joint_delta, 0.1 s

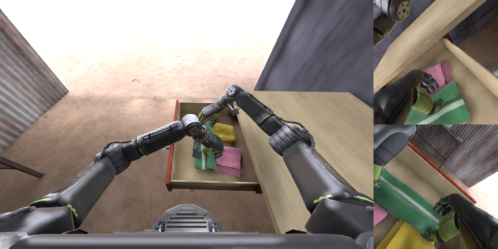R joints 64 22 -59 51 94 -77 -72, 579 -124 741, 0 0 -100, -1 100 0, 44, tips 15 17 124, 21 76 125, 4 76 125, -13 77 122, -27 79 109. L joints 51 9 -67 94 63 -71 -19, 379 -116 740, 0 3 -100, 1 100 3, 27, tips 15 -28 124, 21 -70 125, 4 -70 125, -13 -65 121, -27 -67 109. Torso joints 313. Base. Head 0 49. Camera 101 -1 1278, 66 0 -75, 0 -100 0

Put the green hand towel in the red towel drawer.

R506502511513507495517501t500500500i500500500m500500500r500500500l500500500 L518502505515509470518507t500506500i500500500m500498500r500493500l500493500 B500500500
